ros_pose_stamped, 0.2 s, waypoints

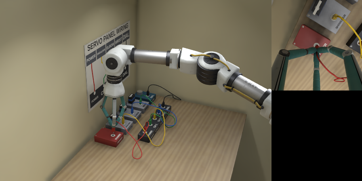R 779 -397 847, 4 -1 -100, -98 19 -4, 1, tips 0 -7 200, 6 4 199, -6 3 199. Base. Camera 445 691 1587, 19 -87 -46, -98 -22 1
pose: {position: {x: 0.7794, y: -0.3966, z: 0.8467}, orientation: {x: -0.637, y: 0.771, z: -0.015, w: 0.014}}
gripper: {position: 0.0010}
thumb: {thumb_x: 0.0000, thumb_y: -0.0069, thumb_z: 0.2000}
index: {index_x: 0.0059, index_y: 0.0036, index_z: 0.1990}
middle: {middle_x: -0.0062, middle_y: 0.0029, middle_z: 0.1991}
base: {forward: 0.0000, left: 0.0000, turn_left: 0.000}

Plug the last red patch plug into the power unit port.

pose: {position: {x: 0.7814, y: -0.3946, z: 0.8420}, orientation: {x: -0.637, y: 0.771, z: -0.014, w: 0.013}}
gripper: {position: 0.0000}
thumb: {thumb_x: 0.0000, thumb_y: 0.0055, thumb_z: 0.1952}
index: {index_x: -0.0040, index_y: -0.0049, index_z: 0.1943}
middle: {middle_x: 0.0043, middle_y: -0.0049, middle_z: 0.1942}
